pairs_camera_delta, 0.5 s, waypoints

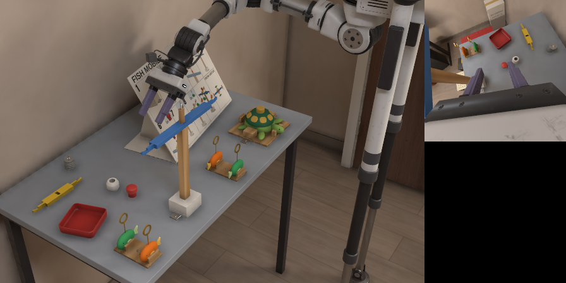R -163 -71 1512, -45 89 -3, -75 -35 56, 54. Base. Camera 1040, 0 -82 -57

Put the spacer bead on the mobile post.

position x=-103 y=+148 z=+111 rotation rx=+5.1 ry=+8.7 rz=+0.5 | base forward=+0 left=+0 turn_left=+0.0
